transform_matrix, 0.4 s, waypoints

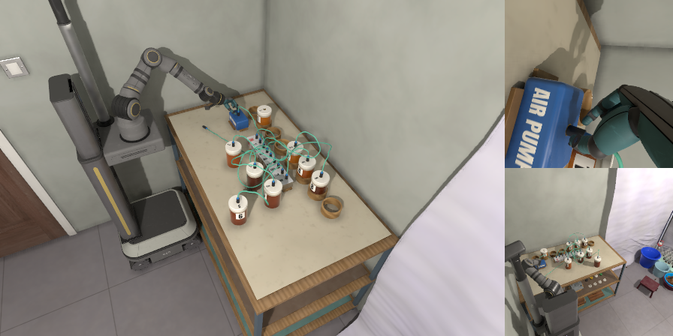R 617 3 93, 44 -54 -72, 77 64 -1, 11, tips 15 23 104, 13 56 106, 6 38 53. Base. Camera 58 -1353 1187, 30 61 -73, 90 -43 0
matrix: -0.464 0.770 0.438 0.617 0.552 0.638 -0.537 0.003 -0.692 -0.007 -0.721 0.093; gripper: 0.011; thumb: 0.015 0.023 0.104; index: 0.013 0.056 0.106; middle: 0.006 0.038 0.053
base: 0.000 0.000 0.000

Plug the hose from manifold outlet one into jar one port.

matrix: -0.464 0.770 0.437 0.589 0.553 0.637 -0.537 0.024 -0.692 -0.007 -0.722 0.159; gripper: 0.015; thumb: 0.013 0.020 0.105; index: 0.013 0.059 0.105; middle: 0.005 0.037 0.062
